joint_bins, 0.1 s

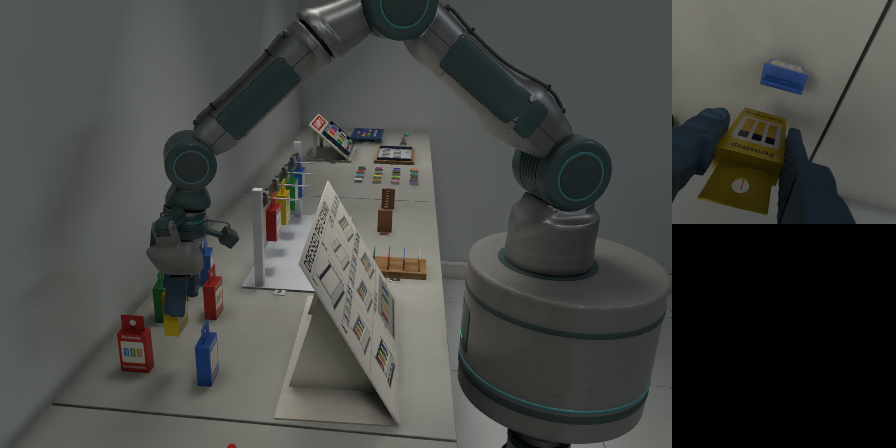R joints -29 44 88 -4 39 22, 612 306 142, 16 3 -99, -17 98 0, 49. Torso joints 220. Base. Camera 127 1090 611, 25 -90 -34, -96 -27 1

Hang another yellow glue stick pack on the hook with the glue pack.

134 120 138 129 126 121 111 128 128 128 128
